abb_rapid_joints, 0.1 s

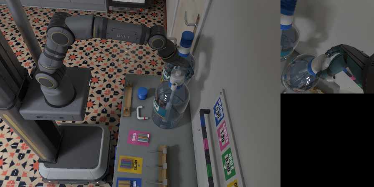R joints 10 18 9 81 -7 45 6, 590 -19 347, 1 -1 -100, 100 -9 1, 61, tips 12 0 105, 20 74 106, 5 74 106. Torso joints 524. Base. Camera 407 -597 1010, 3 58 -81, 100 1 5
MoveAbsJ [9.6,17.5,8.7,80.8,-7.2,44.6,6.2], vmax, fine, tool0;
g_MoveTo 61.2;
Set_thumb [11.9,0.3,104.7];
Set_index [20.4,74.1,105.7];
Set_middle [5.0,74.3,105.5];
Set_torso [523.7];
Set_base [0.0,0.0,0.0];

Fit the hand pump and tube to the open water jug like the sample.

MoveAbsJ [10.7,17.8,9.6,75.0,-5.2,50.0,2.5], vmax, fine, tool0;
g_MoveTo 73.6;
Set_thumb [12.7,-4.6,104.6];
Set_index [20.3,82.2,105.5];
Set_middle [5.0,81.6,105.4];
